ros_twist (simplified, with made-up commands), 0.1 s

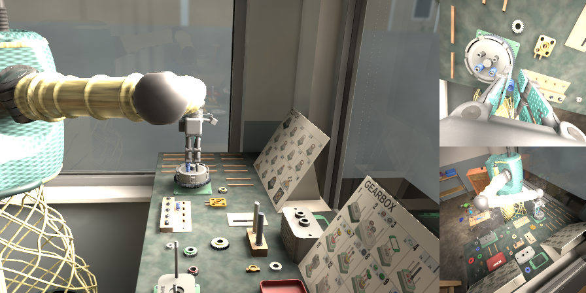R 556 -324 150, -1 0 -100, -46 -89 1, 15. Base. Camera -70 -1436 640, 52 79 -33, 84 -55 3

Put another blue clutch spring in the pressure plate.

twist: {linear: {x: 0.167, y: 0.136, z: 0.012}, angular: {x: 0.00, y: 0.00, z: 0.00}}
gripper: {position: 0.009}
cmd_vel: {linear: {x: 0.000, y: 0.000}, angular: {z: 0.00}}
